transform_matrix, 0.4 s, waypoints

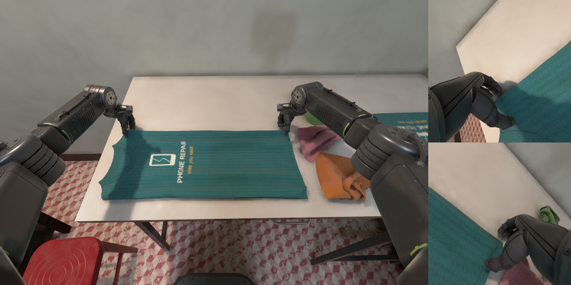R 656 -275 830, -32 0 -95, 95 2 -32, 58, tips 13 4 104, 17 75 105, 3 74 105, -11 75 102, -23 76 91. L 646 335 830, -31 -1 -95, -95 -2 31, 57, tips 13 -4 104, 18 -74 105, 4 -74 105, -11 -74 103, -23 -75 92. Base. Head 0 52. Camera 131 0 1411, 62 0 -79, 0 -100 0
right matrix: -0.019 0.948 -0.316 0.656 1.000 0.019 -0.003 -0.275 0.003 -0.316 -0.949 0.830; gripper: 0.058; thumb: 0.013 0.004 0.104; index: 0.017 0.075 0.105; middle: 0.003 0.074 0.105; ring: -0.011 0.075 0.102; little: -0.023 0.076 0.091
left matrix: 0.019 -0.950 -0.311 0.646 -1.000 -0.017 -0.011 0.335 0.005 0.312 -0.950 0.830; gripper: 0.057; thumb: 0.013 -0.004 0.104; index: 0.018 -0.074 0.105; middle: 0.004 -0.074 0.105; ring: -0.011 -0.074 0.103; little: -0.023 -0.075 0.092
base: 0.000 0.000 0.000
head: 0.001 0.902

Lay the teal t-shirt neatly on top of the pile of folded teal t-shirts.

right matrix: 0.086 0.994 -0.069 0.636 0.996 -0.086 0.006 -0.259 0.000 -0.069 -0.998 0.901; middle: 0.003 0.075 0.105; ring: -0.010 0.075 0.102
left matrix: -0.090 -0.993 -0.080 0.634 -0.996 0.089 0.009 0.326 -0.002 0.080 -0.997 0.900; thumb: 0.013 -0.005 0.104; index: 0.017 -0.074 0.105; middle: 0.003 -0.074 0.105; little: -0.023 -0.076 0.091
head: -0.001 0.902
